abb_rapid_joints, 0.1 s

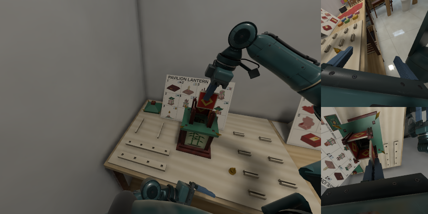R joints 83 64 -58 107 98 -104 165, 435 -294 344, 11 18 -98, -85 52 0, 3. L joints 13 7 -66 97 73 -58 77, 163 -194 58, -44 -81 -39, -60 58 -55, 110. Torso joints 429. Base. Camera 113 -22 590, 76 -20 -62, -26 -97 0
T_ROB_R: MoveAbsJ [82.7,64.1,-57.6,106.8,97.9,-103.9,165.4], vmax, fine, tool0;
T_ROB_R: g_MoveTo 3.3;
T_ROB_L: MoveAbsJ [13.4,6.9,-65.7,97.3,73.2,-58.3,77.4], vmax, fine, tool0;
T_ROB_L: g_MoveTo 110.0;
Set_torso [429.4];
Set_base [0.0,0.0,0.0];

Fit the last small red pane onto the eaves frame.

T_ROB_R: MoveAbsJ [82.3,64.2,-57.8,107.0,97.7,-103.4,165.3], vmax, fine, tool0;
T_ROB_R: g_MoveTo 0.3;
